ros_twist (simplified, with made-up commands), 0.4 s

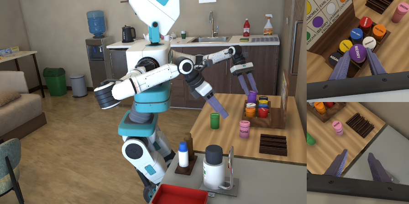R 371 -395 1011, 54 20 -82, 34 -94 0, 60. L 584 44 935, 29 -48 -83, -85 -52 0, 46. Base. Camera 262 -1449 1459, -14 93 -35, 99 12 -8

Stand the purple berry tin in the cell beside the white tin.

right_twist: {linear: {x: 0.000, y: 0.000, z: 0.000}, angular: {x: 0.00, y: 0.00, z: 0.00}}
right_gripper: {position: 0.060}
left_twist: {linear: {x: 0.001, y: 0.000, z: -0.106}, angular: {x: -0.02, y: -0.01, z: -0.02}}
left_gripper: {position: 0.036}
cmd_vel: {linear: {x: 0.000, y: 0.000}, angular: {z: 0.000}}
